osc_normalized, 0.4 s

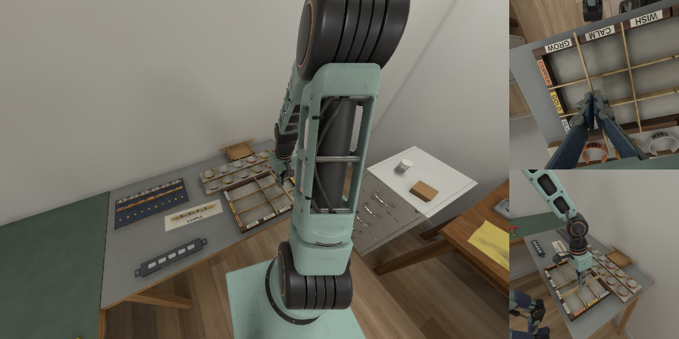R 405 -119 72, 1 -6 -100, -19 98 -6, 2. Camera -5 114 683, 64 -17 -75, -26 -96 0

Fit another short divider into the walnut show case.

[-0.015, -0.007, -0.027, 0.000, 0.000, 0.000, 1.00]
